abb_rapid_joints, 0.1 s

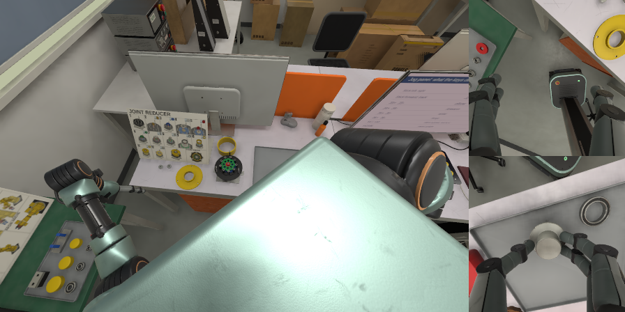R joints -41 44 98 40 -54 -27, 193 -445 63, 2 1 -100, 83 56 2, 36, tips 0 -27 145, 12 27 146, -12 26 147. L joints 17 -6 93 -6 -110 81, 501 199 243, 0 0 -100, -16 -99 0, 126, tips 0 75 145, 12 -74 147, -12 -74 147. Torso joints 892. Base. Camera 105 -41 886, 39 -30 -87, -60 -80 0
T_ROB_R: MoveAbsJ [-40.9,43.5,98.5,39.8,-54.4,-27.3], vmax, fine, tool0;
T_ROB_R: g_MoveTo 35.7;
T_ROB_R: Set_thumb [0.0,-26.7,145.4];
T_ROB_R: Set_index [11.5,26.7,146.2];
T_ROB_R: Set_middle [-11.5,25.6,146.6];
T_ROB_L: MoveAbsJ [17.4,-6.4,92.8,-6.5,-110.3,80.6], vmax, fine, tool0;
T_ROB_L: g_MoveTo 126.1;
T_ROB_L: Set_thumb [0.0,75.1,145.4];
T_ROB_L: Set_index [11.5,-74.1,146.5];
T_ROB_L: Set_middle [-11.5,-74.1,146.5];
Set_torso [892.2];
Set_base [0.0,0.0,0.0];

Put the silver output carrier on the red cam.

T_ROB_R: MoveAbsJ [-40.9,43.7,98.5,39.9,-54.4,-27.2], vmax, fine, tool0;
T_ROB_R: g_MoveTo 27.1;
T_ROB_R: Set_thumb [0.0,-21.7,145.4];
T_ROB_R: Set_index [11.5,22.7,146.2];
T_ROB_R: Set_middle [-11.5,20.6,146.6];
Set_base [0.1,0.0,0.0];
